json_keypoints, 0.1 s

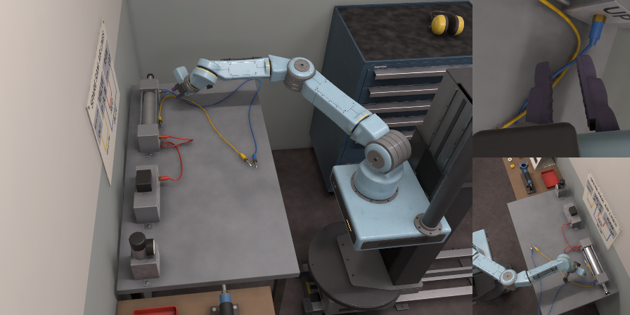R 732 -398 82, 57 -33 -75, 40 -69 60, 22. Camera 693 922 1143, -10 -67 -73, -99 12 2
{"arm": {"points": [664.5, -358.2, 172.4, 724.1, -383.7, 69.4, 740.6, -412.4, 94.4]}}

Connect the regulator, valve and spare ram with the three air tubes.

{"arm": {"points": [648.7, -351.2, 177.0, 703.9, -363.7, 69.2, 726.3, -390.4, 91.8]}}
